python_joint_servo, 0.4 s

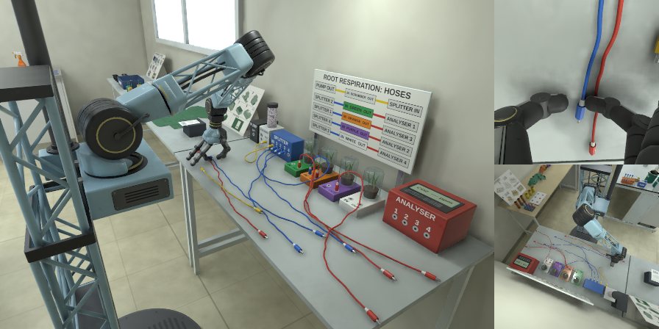R joints -5 70 54 98 -68 49 -90, 560 476 5, -4 8 -100, -100 4 5, 22, tips 0 -24 158, 30 125 157, 0 22 160, -30 125 157. Torso joints 606. Base. Camera -23 -839 659, 46 78 -43, 86 -51 0
arm.servo_j([-0.081, 1.222, 0.946, 1.718, -1.187, 0.851, -1.563])
arm.gripper.move(0.022)
arm.move_thumb(0.000, -0.024, 0.158)
arm.move_index(0.030, 0.125, 0.157)
arm.move_middle(0.000, 0.022, 0.160)
arm.move_ring(-0.030, 0.125, 0.157)
torso.move(0.606)
base.move(0.000, 0.000, 0.000)

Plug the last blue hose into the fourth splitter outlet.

arm.servo_j([-0.081, 1.218, 0.943, 1.727, -1.189, 0.846, -1.555])
arm.gripper.move(0.011)
arm.move_thumb(0.000, -0.019, 0.158)
arm.move_middle(0.000, 0.015, 0.160)
arm.move_ring(-0.030, 0.125, 0.156)
